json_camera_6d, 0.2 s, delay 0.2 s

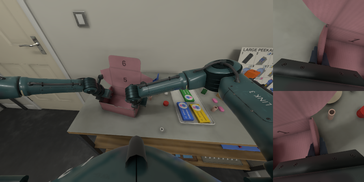R 14 78 577, 14 32 94, 96 20 -21, 9. L -188 40 622, 15 31 94, 96 19 -21, 9. Base. Head 0 43. Camera 481, 0 -73 -68
{"right": {"position": [0.014, 0.078, 0.577], "rotation": [0.259, -0.926, 0.275, 0.956, 0.204, -0.213], "gripper": 0.009}, "left": {"position": [-0.188, 0.040, 0.622], "rotation": [0.248, -0.931, 0.269, 0.957, 0.193, -0.215], "gripper": 0.009}, "base": [0.000, 0.000, 0.000], "head": [-0.001, 0.751]}

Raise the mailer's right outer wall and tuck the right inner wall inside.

{"right": {"position": [0.014, 0.094, 0.592], "rotation": [0.258, -0.928, 0.269, 0.956, 0.204, -0.212], "gripper": 0.008}, "left": {"position": [-0.190, 0.042, 0.625], "rotation": [0.245, -0.931, 0.272, 0.957, 0.187, -0.220], "gripper": 0.000}, "base": [0.000, 0.000, 0.000], "head": [0.002, 0.751]}
